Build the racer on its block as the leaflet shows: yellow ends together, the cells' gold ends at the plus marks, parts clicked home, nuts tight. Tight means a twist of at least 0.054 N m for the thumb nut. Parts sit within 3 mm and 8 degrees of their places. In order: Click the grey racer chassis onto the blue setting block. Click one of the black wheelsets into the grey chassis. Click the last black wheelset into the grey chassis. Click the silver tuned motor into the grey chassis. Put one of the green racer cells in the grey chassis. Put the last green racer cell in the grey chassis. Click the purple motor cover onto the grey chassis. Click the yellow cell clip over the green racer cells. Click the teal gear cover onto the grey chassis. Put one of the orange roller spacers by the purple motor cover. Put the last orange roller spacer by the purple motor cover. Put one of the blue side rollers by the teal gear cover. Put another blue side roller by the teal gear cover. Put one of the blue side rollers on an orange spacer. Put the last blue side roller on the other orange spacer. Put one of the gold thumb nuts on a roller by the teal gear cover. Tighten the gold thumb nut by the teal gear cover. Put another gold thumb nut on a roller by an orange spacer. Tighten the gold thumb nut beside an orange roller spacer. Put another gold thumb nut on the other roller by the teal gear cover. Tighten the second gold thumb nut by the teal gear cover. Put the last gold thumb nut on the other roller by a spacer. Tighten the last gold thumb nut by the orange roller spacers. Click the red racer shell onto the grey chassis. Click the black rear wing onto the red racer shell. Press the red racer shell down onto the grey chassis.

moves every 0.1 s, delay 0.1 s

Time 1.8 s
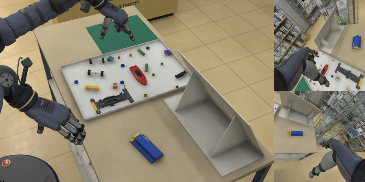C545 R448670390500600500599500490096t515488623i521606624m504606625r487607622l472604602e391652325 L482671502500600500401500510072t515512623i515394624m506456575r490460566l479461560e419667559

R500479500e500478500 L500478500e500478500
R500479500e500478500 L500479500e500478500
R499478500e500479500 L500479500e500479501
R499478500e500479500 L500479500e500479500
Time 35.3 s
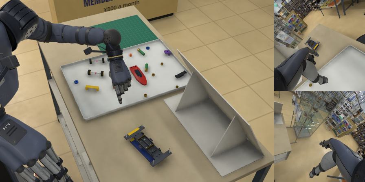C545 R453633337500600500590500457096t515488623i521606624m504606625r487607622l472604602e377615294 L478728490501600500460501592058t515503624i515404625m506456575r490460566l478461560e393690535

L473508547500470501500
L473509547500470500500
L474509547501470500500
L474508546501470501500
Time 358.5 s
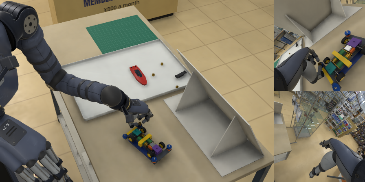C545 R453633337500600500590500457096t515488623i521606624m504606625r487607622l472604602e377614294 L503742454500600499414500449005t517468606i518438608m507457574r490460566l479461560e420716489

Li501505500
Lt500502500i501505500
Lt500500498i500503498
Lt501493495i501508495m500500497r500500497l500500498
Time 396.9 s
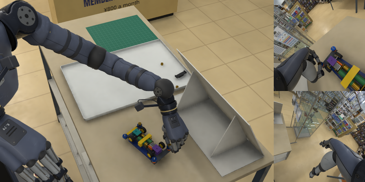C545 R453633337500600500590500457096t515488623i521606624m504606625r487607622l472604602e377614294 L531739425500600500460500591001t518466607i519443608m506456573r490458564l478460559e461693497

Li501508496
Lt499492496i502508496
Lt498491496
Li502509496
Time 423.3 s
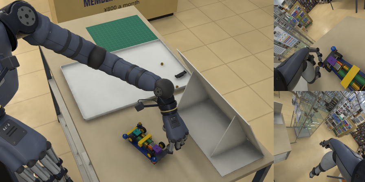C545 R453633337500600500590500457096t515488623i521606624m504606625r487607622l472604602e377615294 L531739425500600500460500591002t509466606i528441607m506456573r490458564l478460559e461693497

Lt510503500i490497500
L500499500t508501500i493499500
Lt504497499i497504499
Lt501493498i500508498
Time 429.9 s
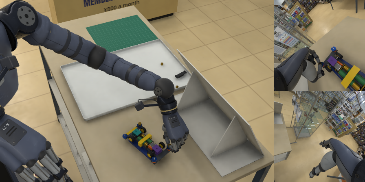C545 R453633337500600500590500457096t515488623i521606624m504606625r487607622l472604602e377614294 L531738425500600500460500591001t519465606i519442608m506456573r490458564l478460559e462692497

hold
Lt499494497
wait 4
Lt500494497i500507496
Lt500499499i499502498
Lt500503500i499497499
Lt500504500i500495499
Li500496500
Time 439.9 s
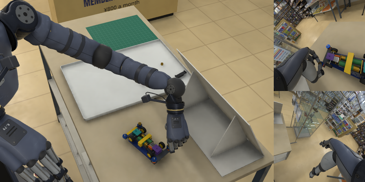C545 R453633337500600500590500457096t515488623i521606624m504606625r487607622l472604602e377614294 L531739425500600499493501600002t520465606i518441609m507455563r490458556l478458551e467688493

hold
Lt500501500i500498500m500501503r500501502l500501502
Lt499500500i500499499m500501507r500501504l500501503
Lm500502507l501502506
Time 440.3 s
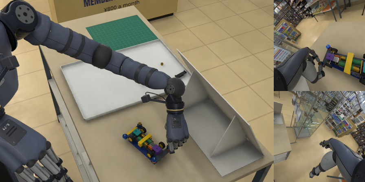C545 R453633337500600500590500457096t515488623i521606624m504606625r487607622l472604602e377615294 L531739425500600500493500600006t520468606i518437609m507456565r490459557l478459552e467688493

Lt499501500m500500506r500501506l500501504
Lt499501500m499500505l500500503
Lr500501504l500500502
Lt499500500
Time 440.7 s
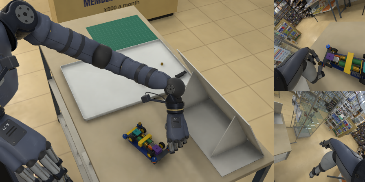C545 R453633337500600500590500457096t515488623i521606624m504606625r487607622l472604602e377615294 L531739425500600500493500600007t518469606i518437608m506457573r490460563l478460557e467688493

L500500500500497500500r500500502
L499501500500491500500i500501500l500500501
L499501501500483500500
L499501501500476500500
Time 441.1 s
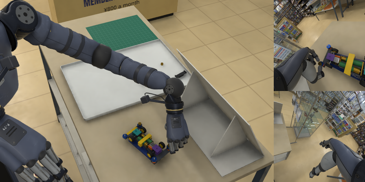C545 R453633337500600500590500457096t515488623i521606624m504606625r487607622l472604602e377615294 L531739425500600500484500599007t518469606i518437608m506457574r490460566l478460558e465690495

L499500501500471500500l501501501
L499500501500469500500
L500500500500471500500
L500500500500478500500
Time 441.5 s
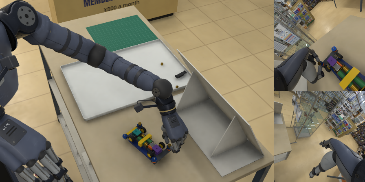C545 R453633337500600500590500457096t515488623i521606624m504606625r487607622l472604602e377615294 L531739426500600500445500583006t518469606i518437608m506457574r490460566l479461559e459693500

L500500500500486500500t500495500i500505500
L500500500500493500500
Li500505500
Lt500502500i500501500
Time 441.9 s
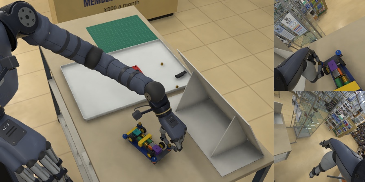C545 R453633337500600500590500457096t515488623i521606624m504606625r487607622l472604602e377615294 L531739426500600500430500572002t517466607i518440608m506457574r490460566l479461559e458695499

Lt501497497i501506497m500499499r500500499l500500499
Lt501490494i502511493m500500497r500500497l500500497
Lt502486492i503514491
Lm500500497r500500497l501499497
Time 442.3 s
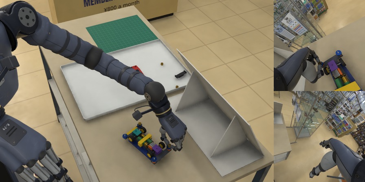C545 R453633337500600500590500457096t515488623i521606624m504606625r487607622l472604602e377615294 L531739426500600500430500572000t518465605i518442607m506457571r490460564l479461557e458695499

Lt502486493i503514492m500500497r500500497l501499498
Lm500500497r500500497l501499498
L499500500500503500500m500500497r500500497l500500498
L500500500500509500500m500500497r500500497l500500498
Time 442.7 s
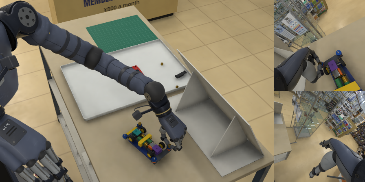C545 R453633337500600500590500457096t515488623i521606624m504606625r487607622l472604602e377615294 L531739426500600499432500573000t518465606i518442608m506457568r491460560l479460554e458695500

L500500499500517500500
L499500499500525500500i503515491m500500497r500499498l500499498
L499500499500530500500
L498501499500531500500
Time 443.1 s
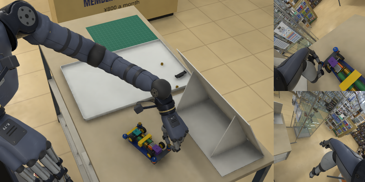C545 R453633337500600500590500457096t515488623i521606624m504606625r487607622l472604602e377615294 L531739426500600499459501591000t520464606i518442609m506457564r491459558l479459552e463691499

L497501499500529500500t499487493i503515490m500499499r499499499l500499499
L497501499500523500500
L497500499500515501500
Lm500499499r500499499
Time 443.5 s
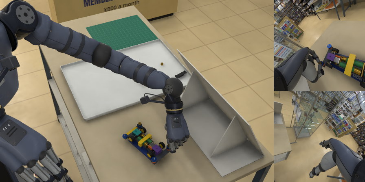C545 R453633337500600500590500457096t515488623i521606624m504606625r487607622l472604602e377615294 L531739425500600499492501600000t519464606i518442609m506456563r490459557l478458551e467688494

hold
hold
L499499500500500500500
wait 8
Lt499494497i502509495
Lt500500501i500501500
Lt500502500i500499500
L500500500t500503500i499497500
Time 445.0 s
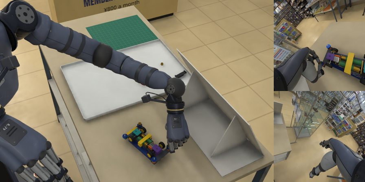C545 R453633337500600500590500457096t515488623i521606624m504606625r487607622l472604602e377614294 L531739425500600499493501600001t519465607i518442609m506455562r490458556l478458551e467687493

Lt500503499i500496499
hold
Lm500501503r500501502l500501502
Lt499501501m500502507r500501504l501502503
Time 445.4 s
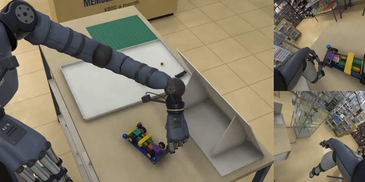C545 R453633337500600500590500457096t515488623i521606624m504606625r487607622l472604602e377615294 L531739425500600499493501600006t519468606i518438608m506455562r490458556l478458551e467687493

Lm500501508l501502505
Lm500501507r500501506l500501503
Lt499500500m500500505
Lm500500502r500500504l500500502
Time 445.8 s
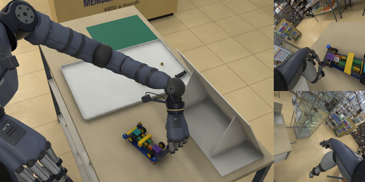C545 R453633337500600500590500457096t515488623i521606624m504606625r487607622l472604602e377615294 L531739425500600499493501600006t519469607i518437608m506457571r490460562l478460556e467687493

Lm500499502r500500502
L499500500500498500500r500500502
L499501501501493500500l500500502
L499501501501487500500
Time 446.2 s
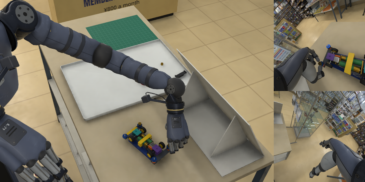C545 R453633337500600500590500457096t515488623i521606624m504606625r487607622l472604602e377615294 L531739425500600499492501600007t518468606i518437608m506456574r490460565l478460557e467688494

L499500501500481500500
L499500501500481500500
L500500501500484500500l501501501
L500500500500490499500
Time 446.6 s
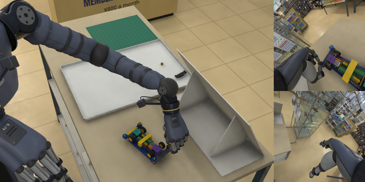C545 R453633337500600500590500457096t515488623i521606624m504606625r487607622l472604602e377615294 L531739426500600500468500595007t518468606i518437608m506456574r490460566l478460559e464690498

L500500500500496499500
L500500500500499500500
hold
L500500500
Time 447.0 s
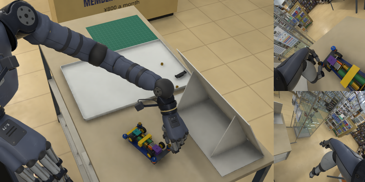C545 R453633337500600500590500457096t515488623i521606624m504606625r487607622l472604602e377615294 L531739426500600500459500591007t518468606i518437608m506456574r490460566l479461560e463690499

Lt499495500i500505500
hold
Lt500496500i501506500
Lt500502499i500502498
Lt501500498i501504497m500500499r500500499l500499499
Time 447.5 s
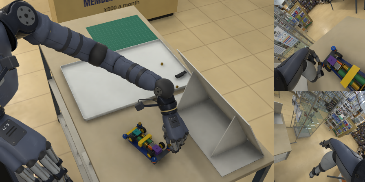C545 R453633337500600500590500457096t515488623i521606624m504606625r487607622l472604602e377615294 L531739425500600500460500591002t517465607i518440609m506456574r490460566l479461560e463690499

Lt501497497i501506496m500500497r500500497l500500497
Lt501495498
Lt501495498i501507497m500500497r500500497l501500497
Lm500500497r500500497l501499497
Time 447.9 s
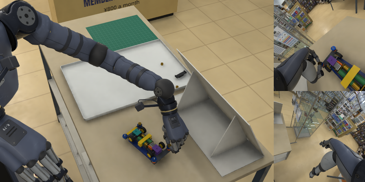C545 R453633336500600500590500457096t515488623i521606624m504606625r487607622l472604602e377615294 L531739425500600500460500591002t517465605i518440608m506456571r490460563l479461557e463690499

Lm500500497r500500497
Lm500500497r500500497l500500498
Lm500500497r500500497l500500498
hold
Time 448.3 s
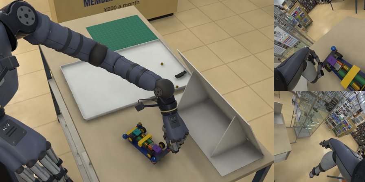C545 R453633336500600500590500457096t515488623i521606624m504606625r487607622l472604602e377615294 L531739425500600500460500591002t518465605i518440608m506456567r491460560l479460554e463690499

Lm500500497r500499498l500499498
hold
hold
Lm500499498r499499499l500499499
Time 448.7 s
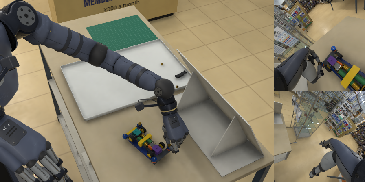C545 R453633336500600500590500457096t515488623i521606624m504606625r487607622l472604602e377615294 L531739425500600500460500591002t518465605i518440608m506455563r490459557l478459551e463690499

hold
hold
Lr500499499
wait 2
Lt501497498i501503498m500500501r500501501l500500501
Lt500502500i500496500m500500502r500501502l500501502
Lt500503500i500495500m500500503r500501503
Lt501503500r500500503l501501502
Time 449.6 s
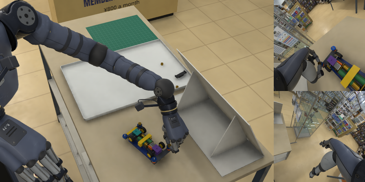C545 R453633337500600500590500457096t515488623i521606624m504606625r487607622l472604602e377615294 L531739426500600500460500591004t518466605i518439608m506455564r490459558l478459552e463690499

Li499498500m500500502l501500502
Lm500500502r500500502
Lt501499500i500501500
Lt501497499i501504499m500500502l500500501
Lt500493498i501509498r500500501
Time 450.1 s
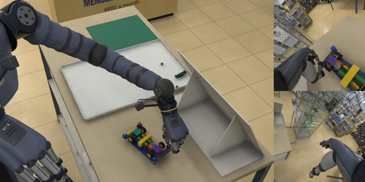C545 R453633337500600500590500457096t515488623i521606624m504606625r487607622l472604602e377615294 L531739426500600500460500591007t519468605i518436608m506455567r490459561l479459555e463690499

Lt500491497i502511497
Lt498493498
Lt498493498l500500501
Lm500500501r500500501
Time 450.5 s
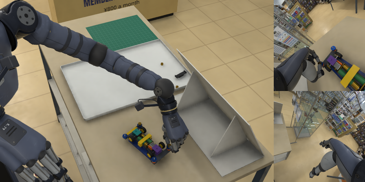C545 R453633337500600500590500457096t515488623i521606624m504606625r487607622l472604602e377615294 L531739426500600500460500591001t518464605i519441608m506455568r490459562l478460555e463690499

Lt497493497i502508496
Lt497492497i503508496
Lt497492497
Lt497491497i502509497
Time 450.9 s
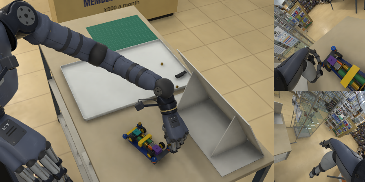C545 R453633337500600500590500457096t515488623i521606624m504606625r487607622l472604602e377615294 L531739426500600500460500591000t515463606i522442609m506455569r490459563l478460556e463690499

hold
Lt498491496i499509496
Lt495499499i502501499
Lt494501499i504498499
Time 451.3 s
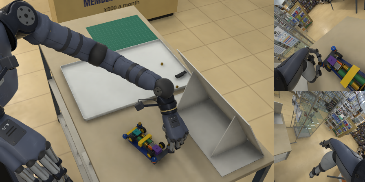C545 R453633337500600500590500457096t515488623i521606624m504606625r487607622l472604602e377615294 L531739426500600500459500591000t510462606i526443609m506455569r490459563l478460556e463690499

Lt495503500
Lt500504500i501496500
Lt506504500i495494500
Lt511503500i491495500
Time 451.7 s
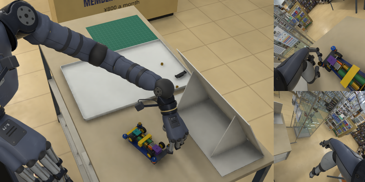C545 R453633337500600500590500457096t515488623i521606624m504606625r487607622l472604602e377615294 L531739426500600500460500591003t508465605i527439608m506455569r490459563l478460556e463690499

Lt511503500i490497500
Lt507500500i494501500
Lt502496499i498506499
Lt500491498i501510498
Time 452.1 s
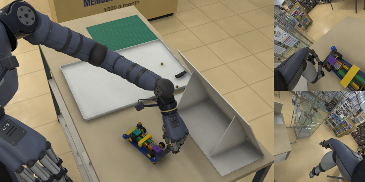C545 R453633337500600500590500457096t515488623i521606624m504606625r487607622l472604602e377615294 L531739426500600500460500591006t519467605i518437608m506455569r490459563l478460556e463690499

Lt499491497i502510497
Lt499493498
Lt498493497
Li502508497
Lt497493497
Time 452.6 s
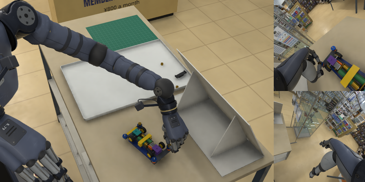C545 R453633337500600500590500457096t515488623i521606624m504606625r487607622l472604602e377615294 L531739426500600500460500591001t517464605i519441608m506455569r490459563l478460556e463690499

Lt497492497i503508497
Lt497491497i503509496
Lt498491497
Lt499491497i500509496
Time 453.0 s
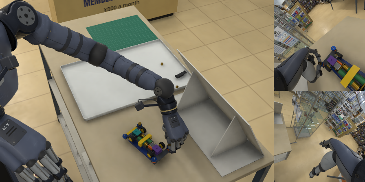C545 R453633337500600500590500457096t515488623i521606624m504606625r487607622l472604602e377615294 L531739426500600500460500591000t513463606i525443609m506455569r490459563l478460556e463690499

Lt495498500i501501500
Lt494500500i503499500
Lt494502500i503497500
Lt498504500i502496500
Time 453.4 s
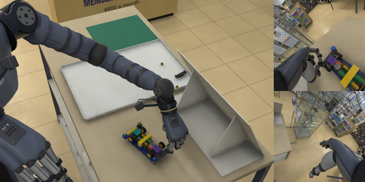C545 R453633337500600500590500457096t515488623i521606624m504606625r487607622l472604602e377615294 L531739426500600500460500591000t507462606i528443608m506455569r490459563l478460556e463690499

Lt504504499i497495500
Lt509504499i492494500
Lt511503500i489496500
Li493499500
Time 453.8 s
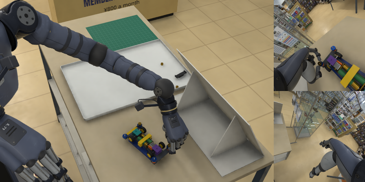C545 R453633337500600500590500457096t515488623i521606624m504606625r487607622l472604602e377615294 L531739426500600500460500591006t515467605i521436608m506455569r490459563l478460556e463690499

Lt504497499i497505499
Lt502493498i501509498
Lt501490497i502511497
Lt499493497
